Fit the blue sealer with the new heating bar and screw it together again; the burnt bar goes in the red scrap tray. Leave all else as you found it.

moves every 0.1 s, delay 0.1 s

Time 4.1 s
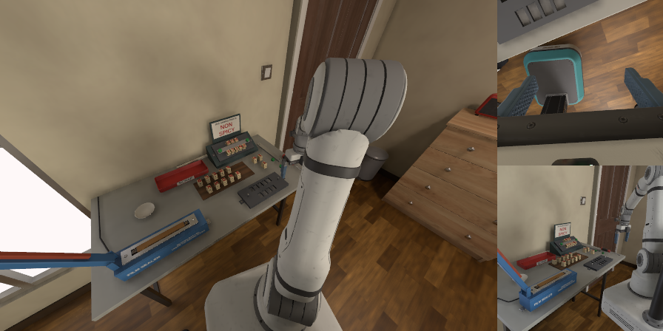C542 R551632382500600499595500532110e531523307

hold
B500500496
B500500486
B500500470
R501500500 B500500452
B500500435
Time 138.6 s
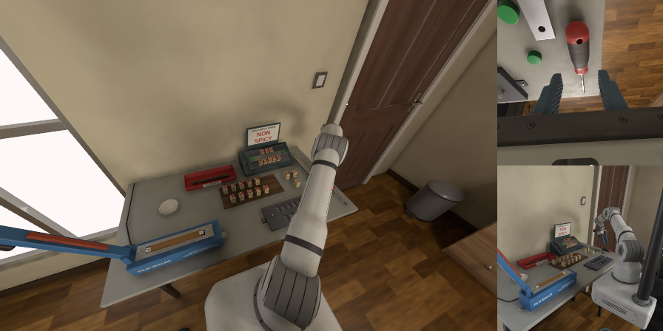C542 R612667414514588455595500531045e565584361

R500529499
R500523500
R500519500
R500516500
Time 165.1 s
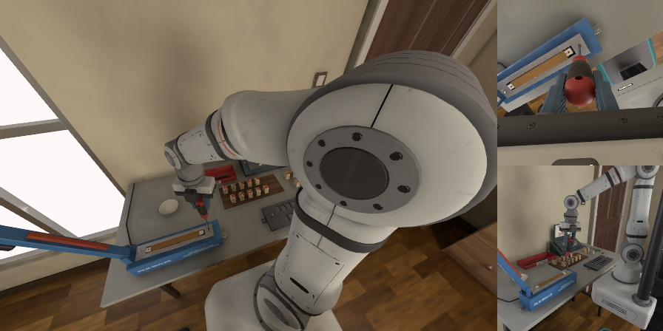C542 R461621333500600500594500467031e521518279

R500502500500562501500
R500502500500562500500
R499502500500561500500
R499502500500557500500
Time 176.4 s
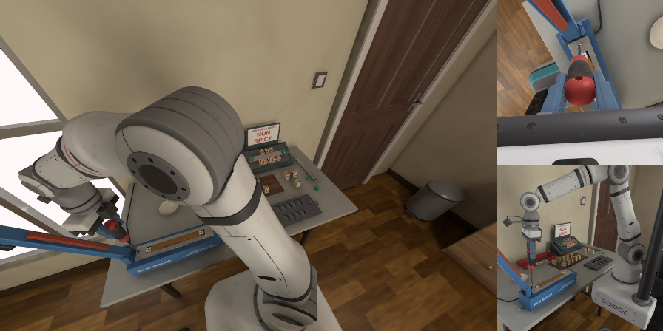C542 R401621313500600500522500597031e484526288

R501505500499561500500
R500504499499561500500
R500504499499562500500
R500504499499562500500
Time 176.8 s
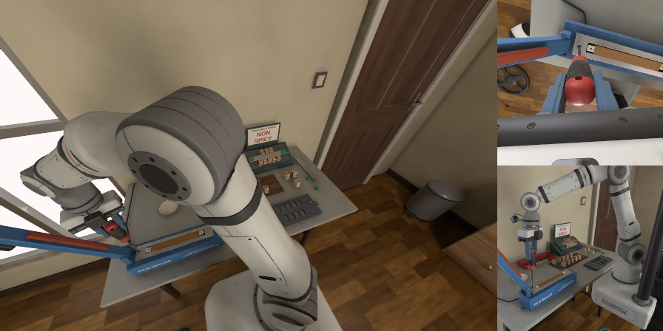C542 R401621313500600500590500543031e484526288

R500504499499562500500
R500504499499561500500
R499503499499561500500
R499503499499562500500
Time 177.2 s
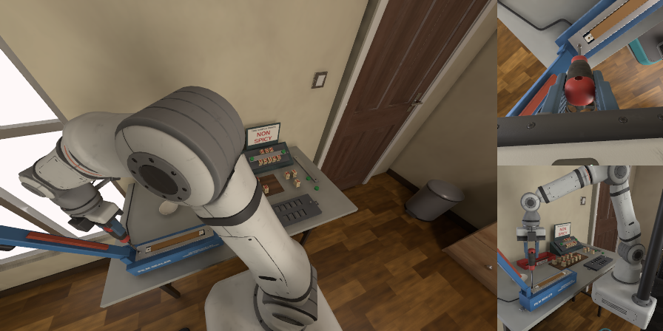C542 R401621312500600500590500456031e484526288

R499504499500558500500
R499503499500536500500
R500503500500514500500
hold
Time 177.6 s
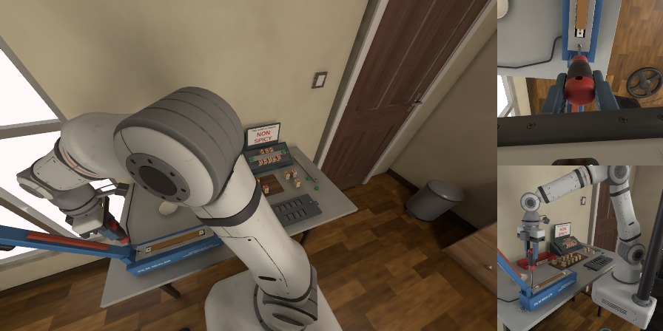C542 R401621312500600500545500411031e484526288

hold
R500499500
R500495500500496500500
R500494501500475500500
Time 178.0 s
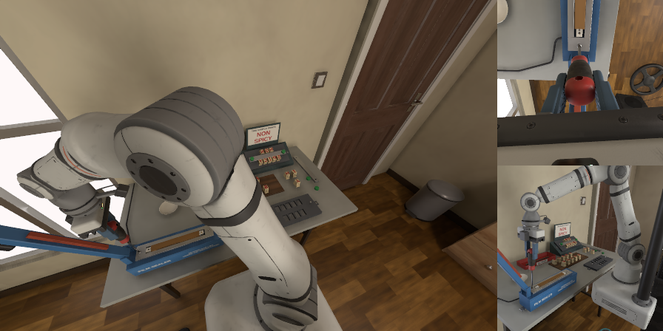C542 R401621312500600500544500410031e484526288

R501497501500452500500
R501499501501442500500
R501500501501440500500
R501499500500439500500
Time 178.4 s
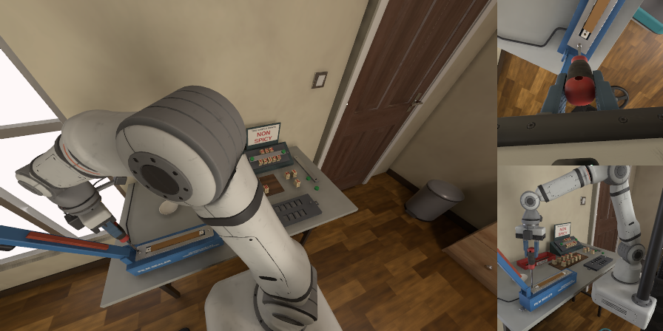C542 R402619312500600500591500458031e485526288

R500500501500439500500
R499500501501440500500
R500499501501440500500
R500499501501439500500
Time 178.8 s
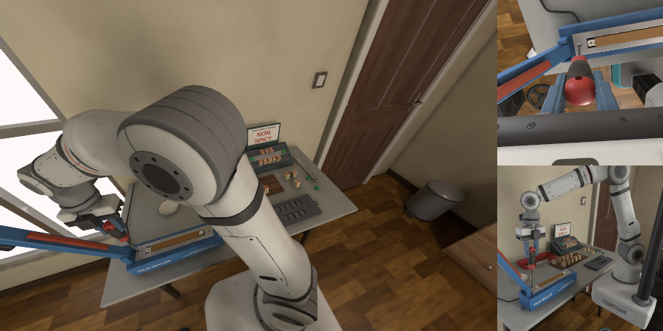C542 R402620312500600500589500545031e485526288

R499500501500439500500
R499500500501439500500
R499500500501439500500
R500499500501439500500
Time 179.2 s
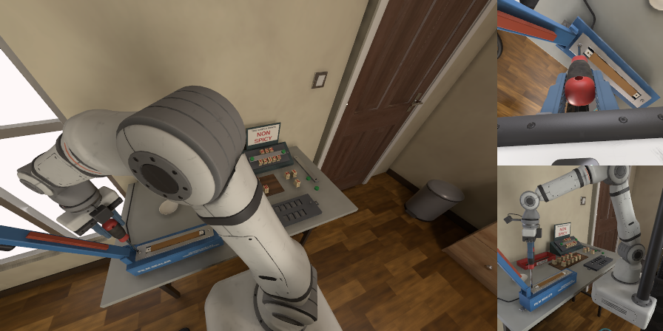C542 R401620313500600500520500598031e484526288

R499499500501439500500
R499500500501440500500
R499500499501440500500
R499500499501439500500
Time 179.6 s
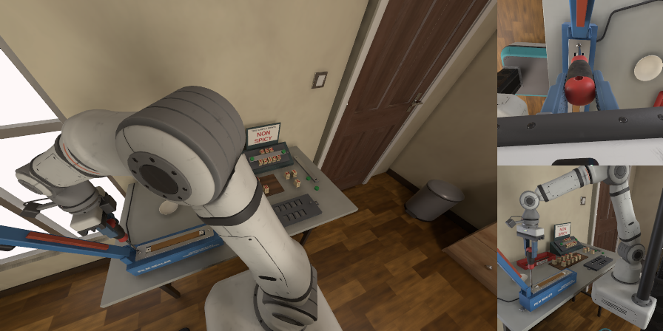C542 R401620313500600500436500577031e484526288

R500499499501439500500
R500499499500439500500
R500499499500439500500
R500500499501439500500
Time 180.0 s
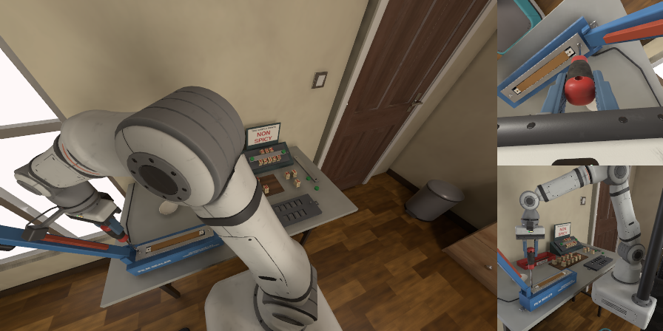C542 R401619312500600500400500498031e484526288

R500500499501443500500
R501500499501464500500
R500500500500487500500
R500499500
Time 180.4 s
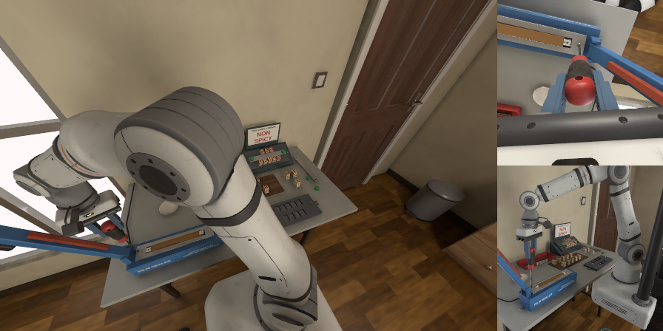C542 R401620312500600500422500437031e484526288

hold
R500500500
R500503500
R500506500500504500500
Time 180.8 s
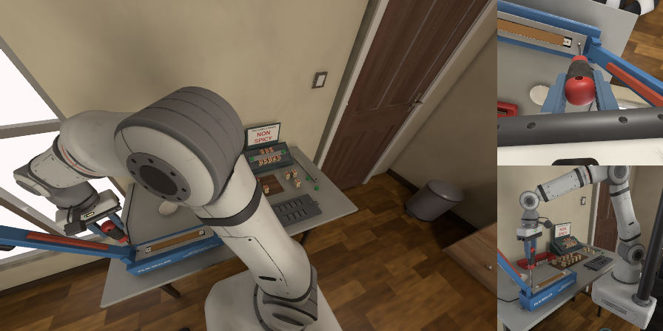C542 R401620312500600500422500437031e484527288

R500505500500525500500
R500503500500547500500
R500502501499558500500
R500502501499561500500
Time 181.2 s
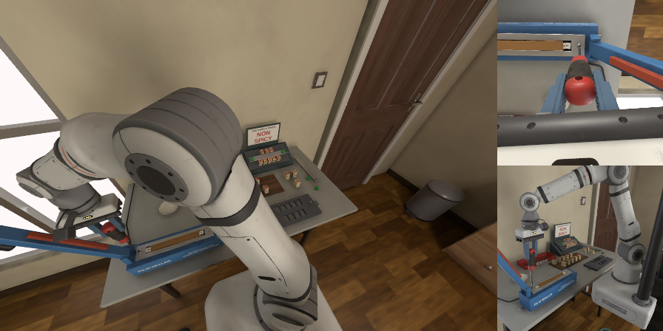C542 R401621312500600500402500478031e483527288

R500502501499562500500
R501502501499561500500
R501502501499561500500
R501502501499561500500
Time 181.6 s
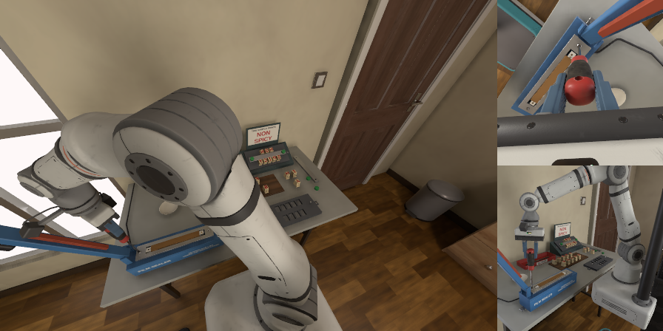C542 R401621313500600500422500563031e484527288

R501502500499561500500
R501502500499561500500
R501502500499562500500
R501502500499562500500
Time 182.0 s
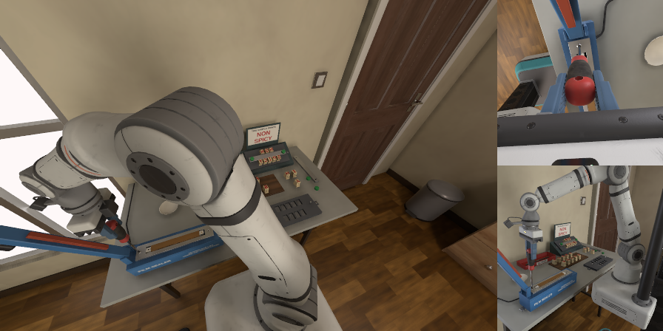C542 R401621313500600500500500600031e484527288

R501502499499561500500
R501502499499561500500
R501502499499561500500
R500502499499561500500
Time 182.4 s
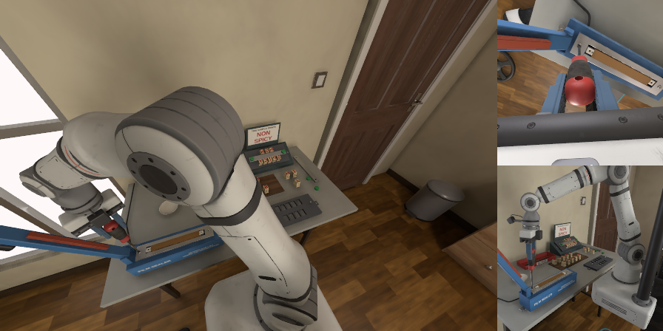C542 R401621313500600500579500562031e484526288

R500502499499561500500
R500502499499562500500
R500502499499562500500
R500502499500561500500
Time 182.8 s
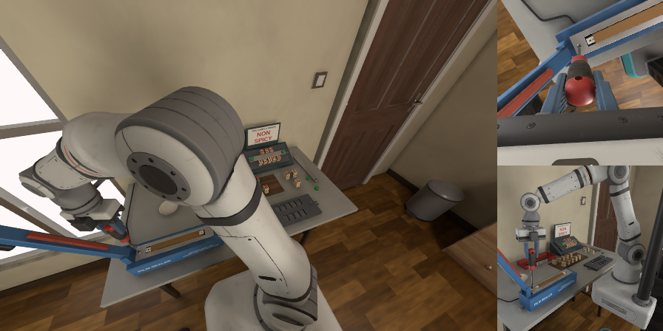C542 R402621312500600500597500477031e484526288

R499502499500561500500
R499502499499557500500
R500502500499536500500
R500502500500514500500
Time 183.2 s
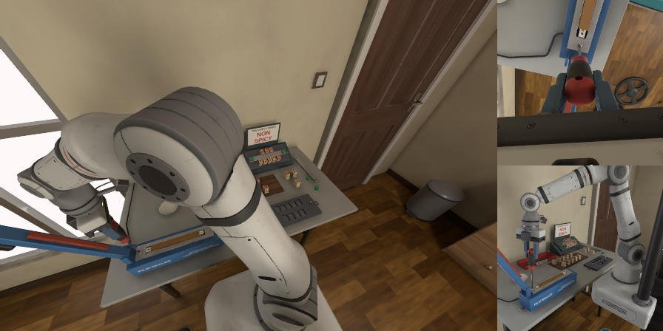C542 R401621312500600500549500413031e484527288

hold
hold
R500498500
R501494500500496500500
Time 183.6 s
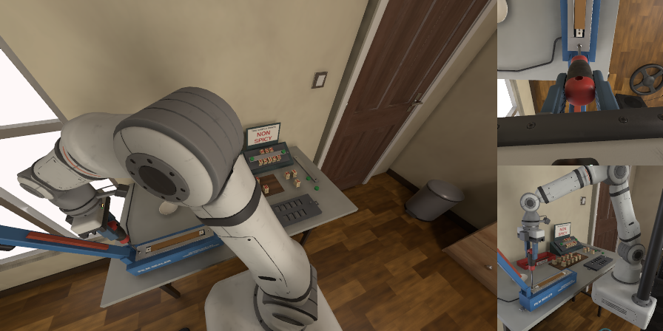C542 R401621312500600500544500410031e484526288

R501494500500475500500
R501497501500453500500
R500500501501442500500
R500500501501440500500
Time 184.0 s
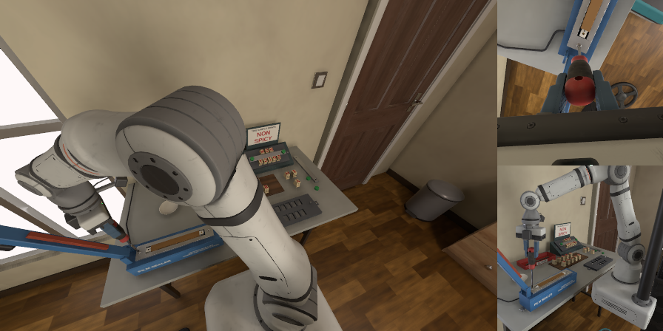C542 R402620312500600500586500448031e485526288

R501499500500439500500
R501499501500439500500
R500500501500439500500
R499500501501439500500
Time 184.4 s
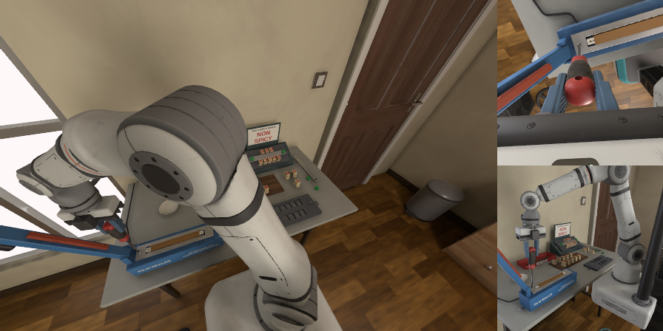C542 R402620312500600500594500535031e485526288

R499499501501439500500
R500499501501440500500
R500500501500440500500
R499500500500439500500
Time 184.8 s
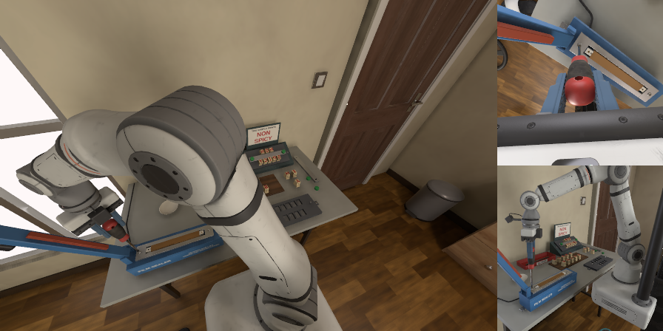C542 R401619313500600500532500595031e484526288

R499500500501439500500
R499499500501439500500
R499499499501439500500
R499500499501439500500
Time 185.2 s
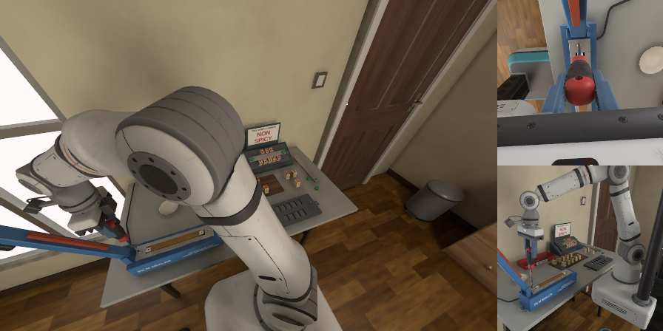C542 R401619313500600500445500584031e484526288

R500500499501439500500
R500499499500440500500
R500499499500440500500
R500500499501439500500
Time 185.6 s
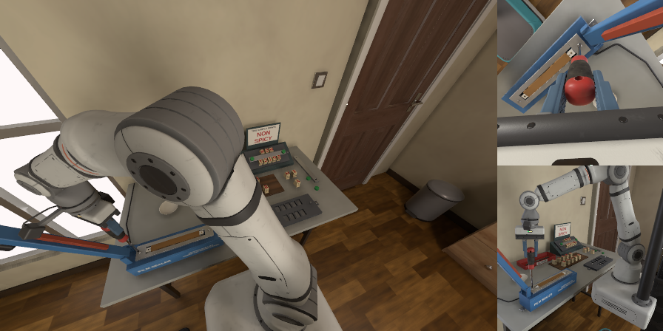C542 R401619312500600500400500510031e484526288

R500501499501439500500
R500502499500443500500
R500504499500464500500
R500505500500491500500
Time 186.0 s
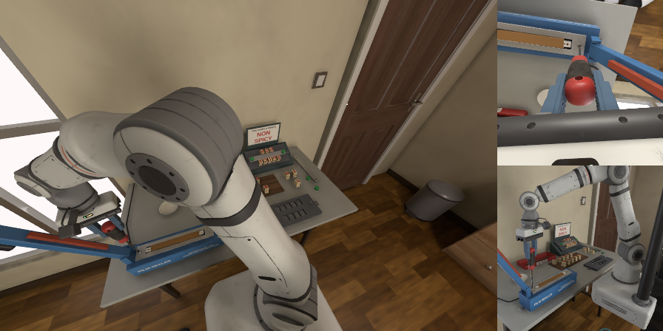C542 R401621312500600500421500439031e484527288

R500503500500523500500
R500503501499547500500
R500502501499559500500
R500502501499561500500
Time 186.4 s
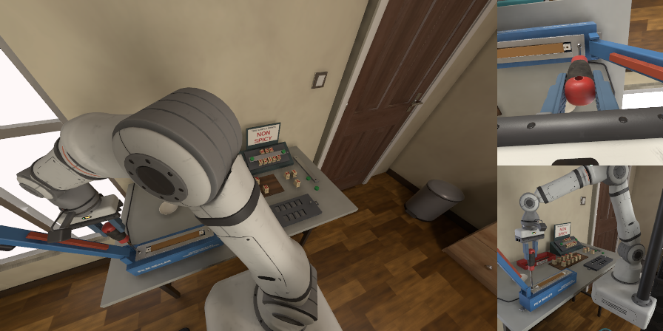C542 R401621312500600500401500489031e483527288

R500502501499561500500
R500502501499562500500
R501502501499562500500
R501502500499562500500
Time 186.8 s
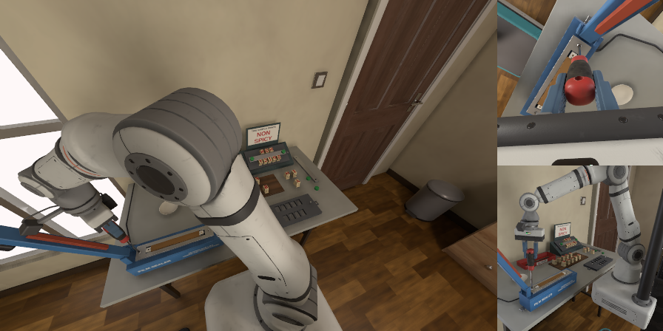C542 R401621313500600500430500571031e483527288

R501502500499562500500
R501502500499561500500
R501502500499561500500
R501502500499562500500
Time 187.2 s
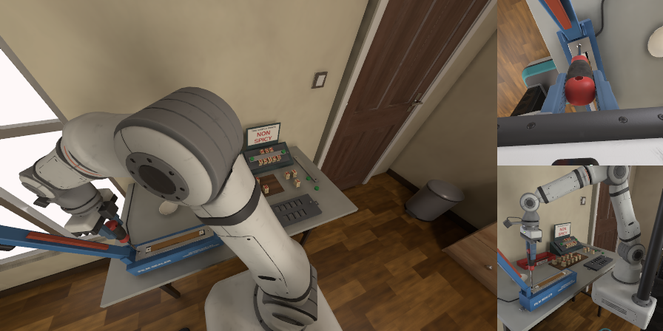C542 R401621313500600500512500599031e484527288

R501502500499562500500
R501502500499561500500
R501502499499561500500
R500502499499562500500
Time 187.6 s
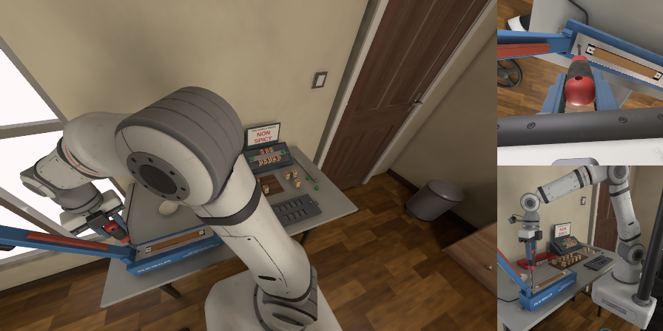C542 R402621313500600500585500553031e484526288

R500502499500562500500
R500502499499562500500
R500502499499562500500
R500502499499561500500
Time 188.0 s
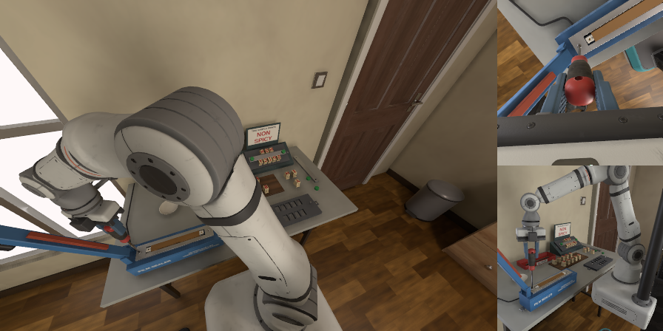C542 R401621312500600500594500466031e484526288

R500502499500561500500
R500502499500558500500
R500502500500537500500
R500501500500514500500
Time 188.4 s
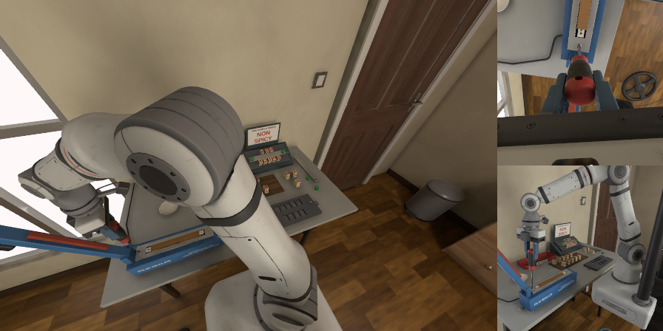C542 R401621312500600500546500411031e484526288

hold
hold
R500498500
R500495500500496500500
R501494500500475500500
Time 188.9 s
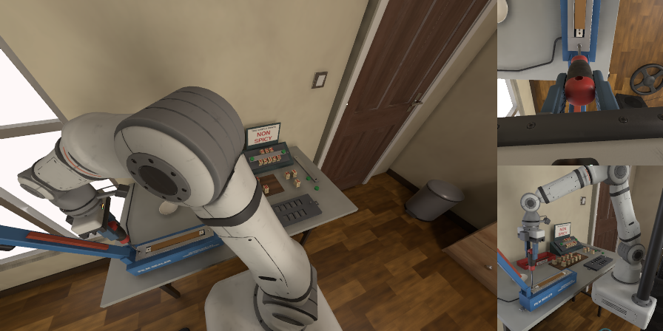C542 R401620312500600500546500411031e484526288

R501497501500453500500
R501499501501442500500
R500500501501440500500
R500499501500439500500
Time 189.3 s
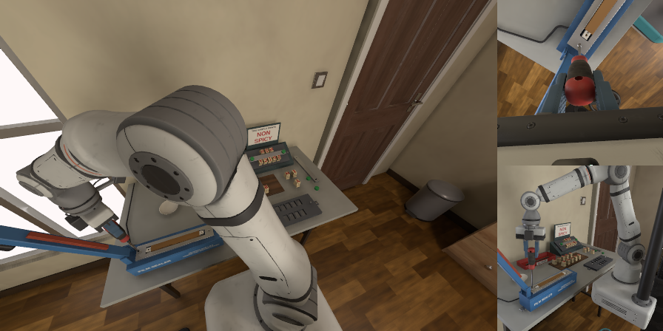C542 R402620312500600500595500469031e485526288

R500499501500439500500
R500500501501439500500
R500500501501439500500
R500500501501440500500
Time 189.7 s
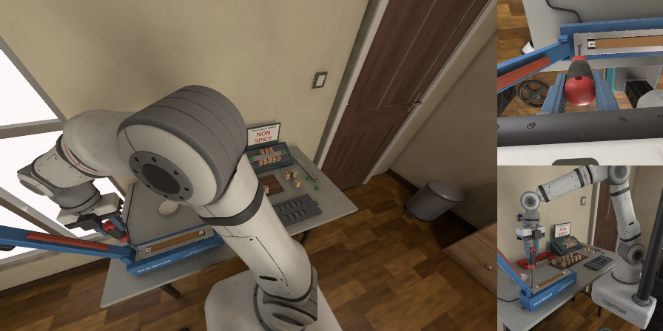C542 R402620313500600500583500555031e485526288

R499500501501440500500
R499499500501439500500
R499499500501439499500
R499500500501439499500
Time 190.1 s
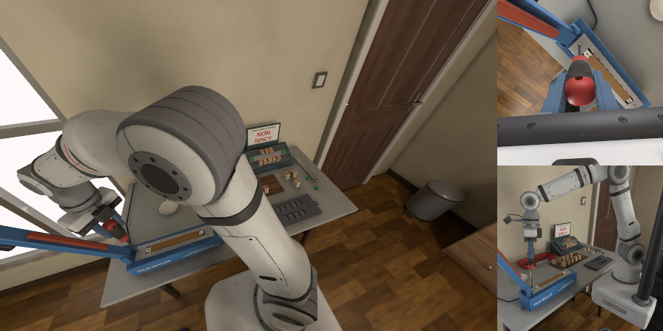C542 R401620313500600500509500600031e484526288

R499500500500439500500
R499499499500439500500
R499499500501439500500
R499500499501439500500
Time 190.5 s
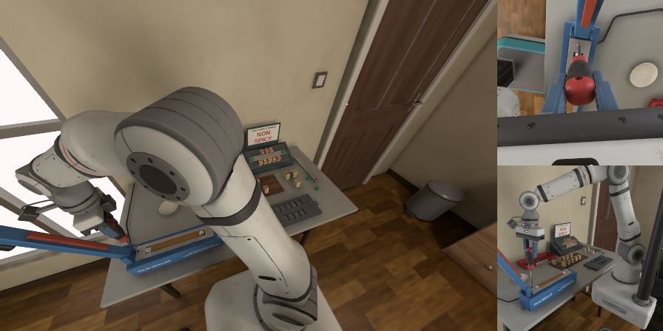C542 R401620313500600500428500569031e484527288

R500500499500440500500
R500500499500440500500
R500500499500439500500
R500500499501439500500
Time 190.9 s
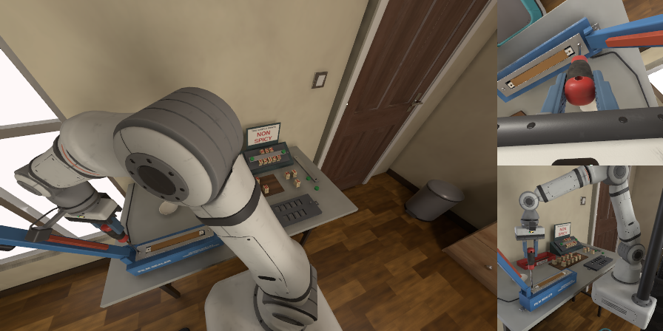C542 R401620312500600500401500487031e484527288

R501501499501443501500
R501503499500464500500
R500505500500491500500
R499504500500523500500
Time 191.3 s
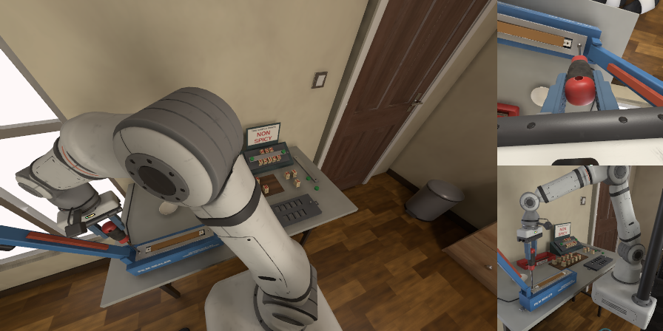C542 R401621312500600500421500439031e483527288

R500503500499547500500
R500502501499559500500
R500502501499561500500
R500502501499561500500
